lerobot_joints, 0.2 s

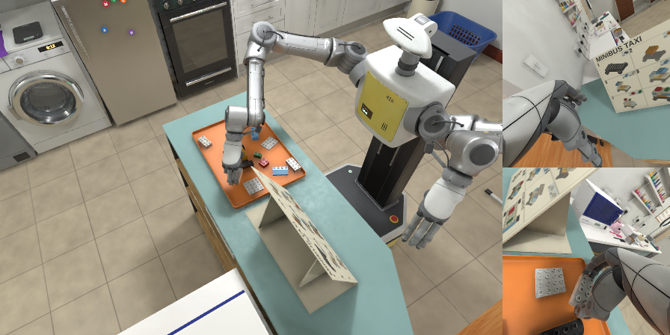R joints 100 51 -103 99 91 -31 23, 719 -80 68, 0 0 -100, 66 75 0, 57, tips 12 13 134, 26 86 136, 8 87 135, -11 44 65. L joints 53 131 -32 139 98 -67 67, 424 461 290, 0 -1 -100, -91 -42 0, 104, tips 9 10 133, 25 -112 135, 6 -113 135, -11 -113 131. Torso joints 606. Base. Camera 977 633 1089, -25 -55 -79, -88 47 -5
{"right_j1.pos": 100.2, "right_j2.pos": 51.5, "right_j3.pos": -103.2, "right_j4.pos": 98.8, "right_j5.pos": 90.8, "right_j6.pos": -30.8, "right_j7.pos": 22.6, "right_grip.pos": 55, "right_thumb_x.pos": 12.5, "right_thumb_y.pos": 13.5, "right_thumb_z.pos": 134.1, "right_index_x.pos": 25.9, "right_index_y.pos": 86.5, "right_index_z.pos": 135.6, "right_middle_x.pos": 7.5, "right_middle_y.pos": 86.9, "right_middle_z.pos": 135.3, "right_ring_x.pos": -10.6, "right_ring_y.pos": 43.6, "right_ring_z.pos": 65.2, "left_j1.pos": 52.9, "left_j2.pos": 131.0, "left_j3.pos": -31.7, "left_j4.pos": 138.7, "left_j5.pos": 97.6, "left_j6.pos": -66.7, "left_j7.pos": 66.9, "left_grip.pos": 100, "left_thumb_x.pos": 8.8, "left_thumb_y.pos": 9.9, "left_thumb_z.pos": 133.1, "left_index_x.pos": 24.9, "left_index_y.pos": -112.5, "left_index_z.pos": 134.8, "left_middle_x.pos": 6.5, "left_middle_y.pos": -112.6, "left_middle_z.pos": 135.3, "left_ring_x.pos": -11.4, "left_ring_y.pos": -113.2, "left_ring_z.pos": 131.3, "t1.pos": 606.1, "forward.pos": 0.0, "left.pos": 0.0, "turn_left.pos": 0.0}

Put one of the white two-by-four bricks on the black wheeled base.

{"right_j1.pos": 102.1, "right_j2.pos": 54.4, "right_j3.pos": -107.2, "right_j4.pos": 106.0, "right_j5.pos": 71.6, "right_j6.pos": -33.4, "right_j7.pos": 52.4, "right_grip.pos": 41, "right_thumb_x.pos": 16.5, "right_thumb_y.pos": 57.5, "right_thumb_z.pos": 121.1, "right_index_x.pos": 23.5, "right_index_y.pos": 63.0, "right_index_z.pos": 131.4, "right_middle_x.pos": 6.6, "right_middle_y.pos": 64.2, "right_middle_z.pos": 129.2, "right_ring_x.pos": -10.6, "right_ring_y.pos": 44.1, "right_ring_z.pos": 63.0, "left_j1.pos": 52.9, "left_j2.pos": 131.0, "left_j3.pos": -31.6, "left_j4.pos": 138.7, "left_j5.pos": 97.6, "left_j6.pos": -66.8, "left_j7.pos": 66.9, "left_grip.pos": 100, "left_thumb_x.pos": 8.8, "left_thumb_y.pos": 9.9, "left_thumb_z.pos": 133.1, "left_index_x.pos": 24.9, "left_index_y.pos": -112.5, "left_index_z.pos": 134.8, "left_middle_x.pos": 6.5, "left_middle_y.pos": -112.6, "left_middle_z.pos": 135.3, "left_ring_x.pos": -11.4, "left_ring_y.pos": -113.2, "left_ring_z.pos": 131.3, "t1.pos": 606.0, "forward.pos": 0.0, "left.pos": 0.0, "turn_left.pos": 0.0}
